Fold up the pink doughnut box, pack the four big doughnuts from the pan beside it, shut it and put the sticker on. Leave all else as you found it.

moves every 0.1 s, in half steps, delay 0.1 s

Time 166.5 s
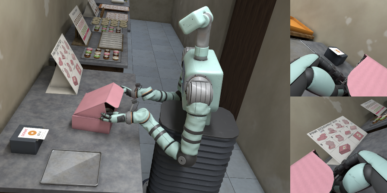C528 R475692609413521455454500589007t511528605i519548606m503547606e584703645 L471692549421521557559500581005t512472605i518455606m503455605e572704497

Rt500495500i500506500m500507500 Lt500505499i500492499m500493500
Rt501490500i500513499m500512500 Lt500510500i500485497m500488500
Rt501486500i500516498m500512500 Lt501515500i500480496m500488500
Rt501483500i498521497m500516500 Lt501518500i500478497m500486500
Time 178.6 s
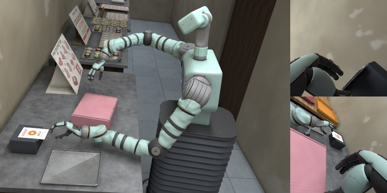C528 R451670604494599491440489421050t513508605i517570606m503571605e519624678 L420700512415547479546588512035t513484605i518437606m503437605e539697499

hold
hold
Rt500504500i500496500m500495500 L476494499t500494500i500506500m500505500
L451490496
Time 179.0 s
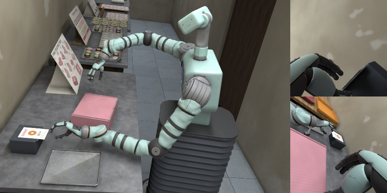C528 R451670604494599491440489421050t513508605i517570606m503571605e519624678 L420700512415547479546588512035t513484605i518437606m503437605e539697499

Ri500496500m500495500 L454492494t500494500i500506500m500505500
Rt500504500i500495500m500495500 L468496493500500500500t500494500i500507500m500505500
Rt500504500i500495500m500495500 L485496494t500495500i500506500m500505500
Ri500494500m500495500 Lt500495500i500507500m500505500
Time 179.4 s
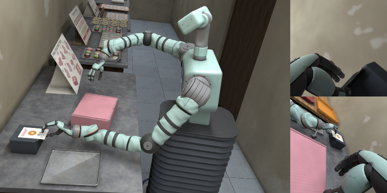C528 R451671604494599492440490421039t513512605i517565606m503564605e519624678 L410700510414547479546588511020t513477605i518446606m503443605e530692500

Rt500504499i500494499m500495500 Lt500495500i500507500m500505500
Rt500505499i500494499m500495500 Lt500495500i500507500m500505500
Rt500505500i500494500m500495500 Lt499494499i500507499m500505500
Rt500504500m500495500 Lt499494499i500506499m500505500
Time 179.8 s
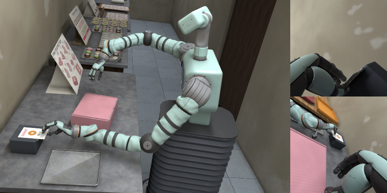C528 R451670604494599492440489421028t513517604i517557605m503558605e519624678 L410700510414547479546588511007t513471605i518453606m503449605e529691500

Rt500504500i500496500m500495500 Lt500495500m500505500
Rt500504500i500495500m500495500 Lt500501500i500501500m500505500
Rt500504500i500495500m500495500 L502496499t500501500m500505500
Rt500504500i500495500m500495500 Lt500495498i499504498m500500499
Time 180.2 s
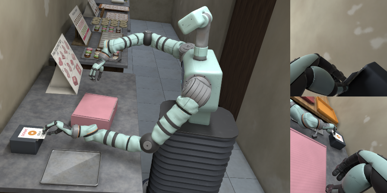C528 R451671604494599492440489421017t513522604i517552605m503552605e519624678 L410700510414547479546588512001t513469605i518456606m503455606e529691500

Rt499504500i500494500m500495500 Lt501490497i499506498m500500499
Rt499504500i500494500m500495500 Lt501486495i499508497m500501498
Rt500505500i500494500m500495500 Lt501489496
Rt500505500i500495500m500495500
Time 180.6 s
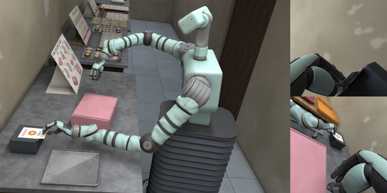C528 R451671604494599491440489421007t512527604i517546606m503546605e519624678 L410700510414547479546588511000t513466604i517456606m503455605e529691500

Rt500505500 L503488500
Rt500505500 L503476500t501491497
Rt500505500 L508456501
Rt500505500 L518436503
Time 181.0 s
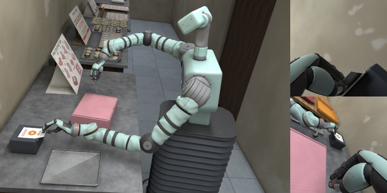C528 R451671604494599492440490421000t513532605i517542605m503542605e519624678 L410697510415547479546588512000t513466604i517457606m503455604e529691500

Rt500503499i500498499m500499499 L529422507
Rt501507497i500494498m500498499 L537414511
Rt501504498i500496498 L543424527499508498500
L546438550499520496500e514502473
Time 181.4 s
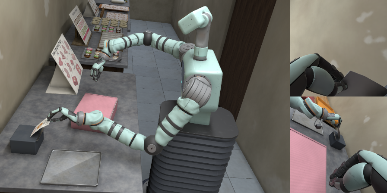C528 R451670604494599491440489421000t513535604i518542605m503541605e519624678 L417680513414548480546588511000t512466604i517458605m503455604e533694501

R502498499 L550448565499524493500e509498470
L553452571501522492500e503498482
Rt501505499 L554456572500516490500e498498501
L554458575498512488500e494500521
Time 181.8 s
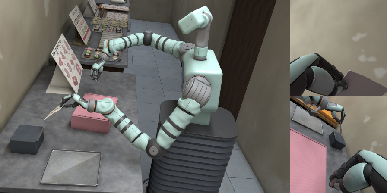C528 R451671604494599492440490421000t512533604i518540605m503540605e519624678 L428669527415553493553585503000t512466604i517458605m503455604e536695496

Rt501505499i500499500 L552462579498506488500e492504540
Ri500500499 L553468581500502490500e484500541
Rt501504498 L551476582498498491500e477492532
L553484584498494494500e474488531
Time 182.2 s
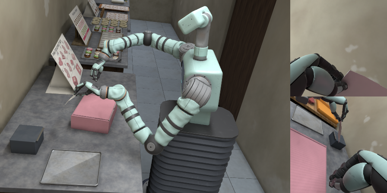C528 R451671604494599491440489421000t512533605i518540605m503540605e519625678 L439662545420559496559580500000t512466604i517458605m503455604e535695503

L553494584500492497500e477488535
L553504584500492500500e479488535
L551518582499492506500e494498541
Ri500501500 L550530580500494513500e515508547
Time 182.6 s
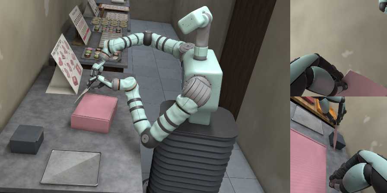C528 R451671604494599492440489421000t512532604i518539605m503540605e519624677 L451662564420560490560580503000t512466604i517458605m503455604e530693510

L548540577502496519500e524512539
Rt500504499 L543548571503500523500
L530534546501502517500
hold
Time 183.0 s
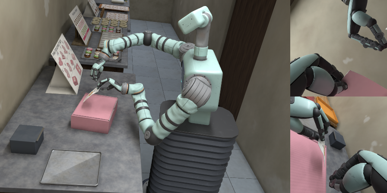C528 R451671604494599491440489421000t512532604i518540605m503540605e519624678 L460672580413548489547588506000t512466604i517458605m503455604e535695519

L502500499
Ri501501500
hold
hold
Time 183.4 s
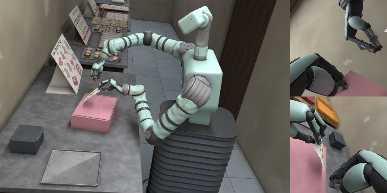C528 R451671604494599491440489421000t511533604i518539605m503540605e519624677 L461672581412547489546588505000t512466604i517458605m503455604e536695520

Ri500501500
L501498494
hold
hold
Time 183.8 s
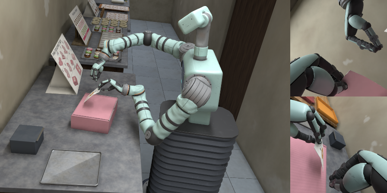C528 R451671604494599491440489421000t511533604i518539605m503540605e519624678 L461673581412547489547588505000t512466604i517458605m503455604e536695520

hold
L508526504
R503500495 L516554507
R499518477 L524558504t500492497
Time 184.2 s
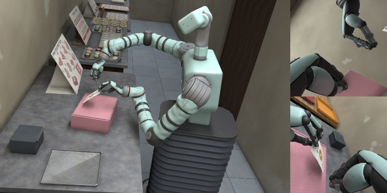C528 R451671604494599491440489421000t511533604i518539605m503540605e519624678 L462677582412547489547588505000t512466604i517458605m503455604e537696519

R497536458 L529554497
R495542450 L526550494e520510489
R495544447 L522544495e514506491
R497544448 L515532496
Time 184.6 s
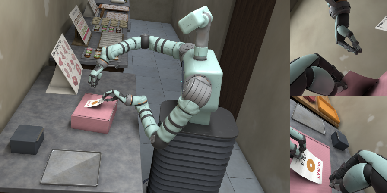C528 R450679595494599491440490421000t511533604i518539605m503540605e515628672 L467689582412547489546588505000t512465604i517458605m503455604e543699518

R498542450 L509518498
R498542450t501503499 L506512501
R498540453 L504508499
R500524472
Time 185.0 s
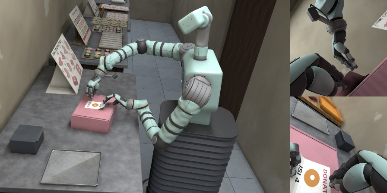C528 R449689584494599492440490421000t512533604i518539605m503540605e511634664 L469694581412547489546588505000t512465604i517458605m503455604e545700517

R501504492
hold
R502496499 Li500508496
R502500499
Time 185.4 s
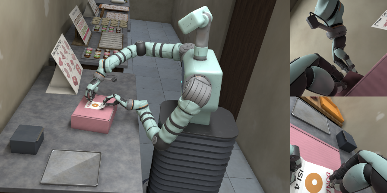C528 R448692582494599492440490421000t512532604i518539605m503540605e510637661 L469694581412547489547588505000t512466604i517458605m503455604e545700517

R494512499 L502498499
R488522502
R493526501i500502500
R499524498t500503499
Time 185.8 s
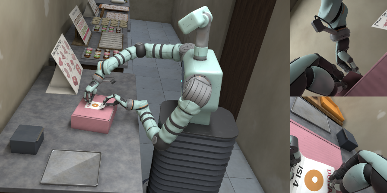C528 R447695582494599491440490421000t512532604i518539605m503540605e509639659 L469695581412547489547588505000t512466604i519458605m503455604e545700517

R503514500
R503510500t501506497i500499499m501499499
R502492499t501509497i500496498m501498499e497490500 Li498506498m500501500
R500474497i500497498
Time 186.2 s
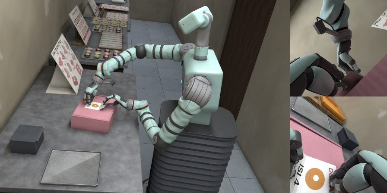C528 R447697583494599492440490421000t512534603i518540605m504540604e509640659 L469695581412547489547588505000t512466604i519458605m503455604e545700517

R502464499t501505498i500500499m500499499
R510468500t500501499i500503500m499500500
R543484496
R569502493i501503500
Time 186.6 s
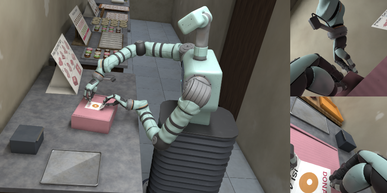C528 R448691582494599491440489421000t511533603i518539604m503540604e509636660 L469695581412547489547588505000t511466604i517458605m503455605e545700517

R552516494
R520524496
R503526497m501500500
R502524499i500502500
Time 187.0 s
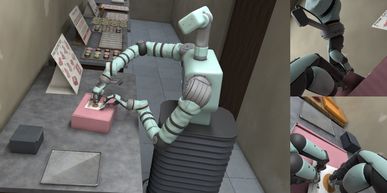C528 R456696581494599491440489421000t511533603i519540605m503540604e511637664 L469695581412547489547588505000t511466604i517458605m503455605e545700517

R503518497
R504518499t501504500i500501500m500499500 Lt503491497i500507497m501502499
Rt502508498i500498498m500498499
R502518499t502509498i499496498m500497499
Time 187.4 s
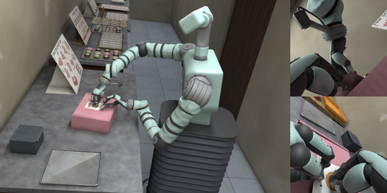C528 R457697582493599491440489421000t510534603i518540605m504541605e511639664 L469695581412547489546588505000t511466604i518458605m503455605e545700517

Rt503509498
hold
Lt502493498i499505498
Rt503509498 L500492500t501498499i500502499m500501499
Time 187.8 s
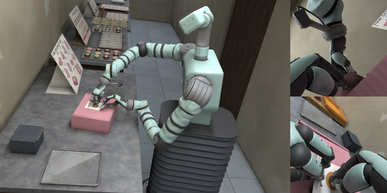C528 R457697582493599491440489421000t510535603i518538604m504541605e511639664 L469695581412547489546588505000t512466604i518458605m504455605e545700517

Rt503509497 L502486499t500501500i500499500m500499500
Rt503510497i499496498 L504484499t500501500i500498500m500498500
L507486499t500500499i500497500m500497500
L512486498t500499499i500496500m500497500
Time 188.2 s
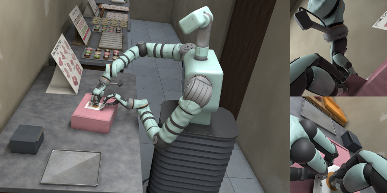C528 R457697582493599491440489421000t510535603i518538604m504541605e511639664 L469693581412547489547588505003t512472605i518458605m504454605e545700517

L516484497t500501498i500492500m500494500
L520484499t500502499i500490501m500493501
L524482498t500500498
L532480498t500498498
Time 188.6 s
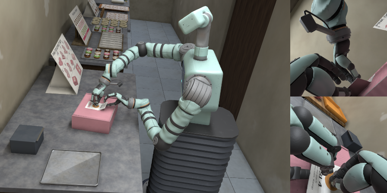C528 R457697581494599491440489421000t510536603i517538604m504541605e511639664 L471692581412547489547588505019t513480605i518449605m504448605e546700517

L532482498i500498500
L531482490t499493497
L527484483t499492498
L514492486t499496500
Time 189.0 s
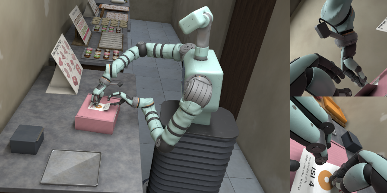C528 R457697581493599491440489421000t511537603i517538604m504541604e511639663 L477688579412547490546589505019t513478603i518446605m504446605e549701515

Lt500499501
hold
hold
hold
hold
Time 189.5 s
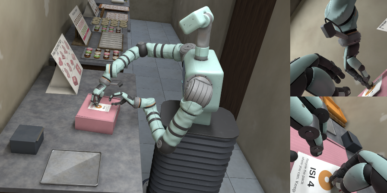C528 R457697581493599491440489421000t511537603i517538604m504541604e511639663 L478688578412547489546588505017t513476604i518446605m504446605e550702514

L497498500
L496500501
L496500501
hold
hold
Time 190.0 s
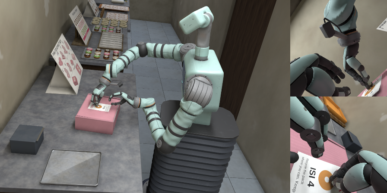C528 R457697581493599491440489421000t511537603i517538604m504541604e511639663 L477688578412547489546588505017t513476604i518446605m504446605e550702514

R498500501 L496488470t500503501i500497500m500496500e496498473
R498484501 L495478440t500509501i500491500m500491500e497498446
R500472500 L496472423t500514500i500486500m500486500e502496433
R513468497 L504468417t500517500i500483500m500485500e507494427
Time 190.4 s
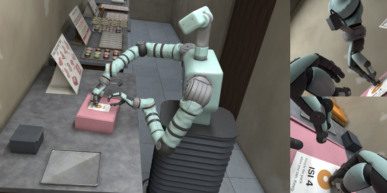C528 R456696581494599492440490421000t510536603i517538604m503542605e511638664 L476686572412547490547588505024t513479605i518443605m504442605e549701508

R562478491 L508470411t500514500i500486500m500486500e512490423
R602490486 L503476409e514486422
R575506491 L499484410500498500500e515480421
R527522496 L496488410m500499500e518474421
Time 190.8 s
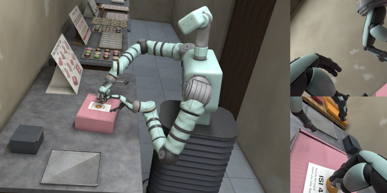C528 R468692580493599492440489421000t510536603i517538604m503542605e513636668 L476681552412547490547588505058t512496605i518425606m504425606e552699490

R504528499t504505499i500499500m500497499 L495486409e522470420
R502526499t503501500i501502501m500499500 L498484409e525464420
R502514499m500499499 L500478412e525458423
R503502500t502503499i500499500 L504476419e524456431
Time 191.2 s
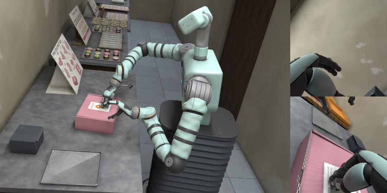C528 R471697579494599491440489421000t510535604i518539605m503541605e514640668 L475678532413548490547588505060t512497605i518424606m504424606e557692471

R503490500t503507497i499496498m500498498 L502484452
R503474500t503509497i498494497m500496498 L500492484
R501452502
R501440502
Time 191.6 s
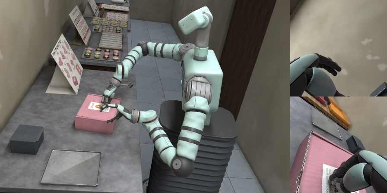C528 R471695579494599492440490421000t511537603i518540605m503542605e514638669 L475675521413548490547588506060t512497605i518424606m504424606e560686461

R503458500i500494498
hold
hold
hold
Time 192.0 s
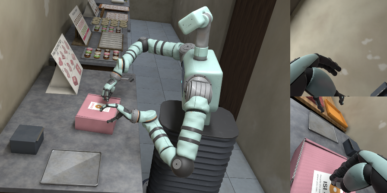C528 R471687579494599492440489421000t510538603i518540605m503542605e514633669 L476675521413547489547588506060t512497605i518424606m504424606e560686462

Rt503500500i499499499m501499499
Rt502500500i500501500m501499500
Ri501500500 L504496502
Ri501500500 L506496501
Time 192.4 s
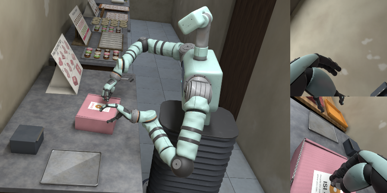C528 R471687579494599492440490421000t510535604i518539605m503542605e514633669 L475675521413547489547588506060t512497605i518424606m504424606e560686462

Ri500501500
Rt501501499i500501500 L503498500
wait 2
R503480542497502503500t501500500i501504501m500501500
R503464583494506505500t501488502i502515504m500513502
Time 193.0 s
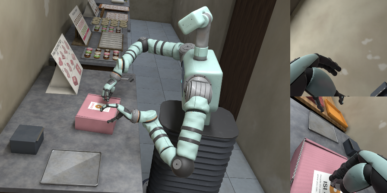C528 R471687579494599492440490421000t510535603i518539604m503542605e514633669 L476675521413547489547588506060t512497605i518424606m504424606e561686462

R502460597494506505500t501473501i503532503m499530502
R500460598494506505500t501469500i501532501m500530500
R500460598494506505500i500524498m500520498
R500460595494506505500i498514497m501510497
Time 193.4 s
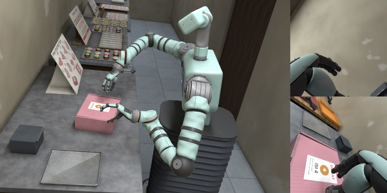C528 R471679599489599487437483424039t511514605i521564609m503566608e526627685 L476674521413547489547588506060t512497605i518424606m504424606e561686462

R501460592494506505500t500496500i498506498m500504499
R500460595495506504500t501499500
R500460595495506504500m500501500
R500462588495506504500
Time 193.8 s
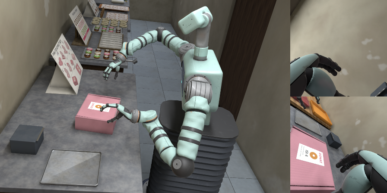C528 R471671620485597483435477428061t512502604i518576606m503575605e542620696 L476675521413547489547588506060t512497605i518424606m504424606e561686462

R501476551497504503500
R500492516
hold
hold
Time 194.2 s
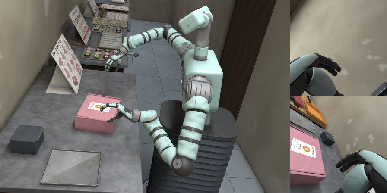C528 R470666632482597481433474430061t513503604i518576606m503576605e551617699 L476674521413547489547588505060t512497605i518424606m504424606e561686462

hold
R504496499
hold
R504496499
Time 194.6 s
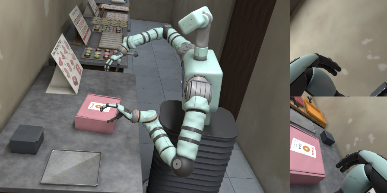C528 R470666632482597481433474430061t513503604i518576606m503576605e551617699 L476675521413547489547588506060t512497605i518424606m504424606e561686462

hold
hold
hold
hold
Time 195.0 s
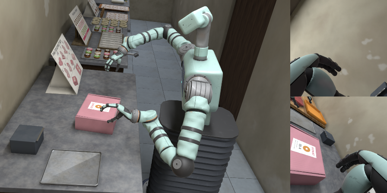C528 R471666632482597481433474430061t513503604i518576606m503576605e551617700 L476675521413547489547588506060t512497605i518424606m504424606e561686462

hold
hold
hold
hold
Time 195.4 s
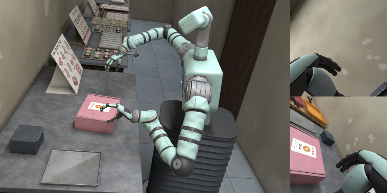C528 R471666632482597481433474430061t513503604i518576606m503576605e551617699 L476675521413547489547588506060t512497605i518424606m504424606e561686462

hold
hold
hold
hold
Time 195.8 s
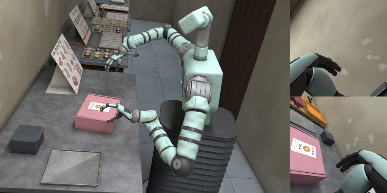C528 R471666632482597481433474430061t513503604i518576606m503576605e551617699 L476675521413547489547588506060t512497605i518424606m504424606e561686462

done
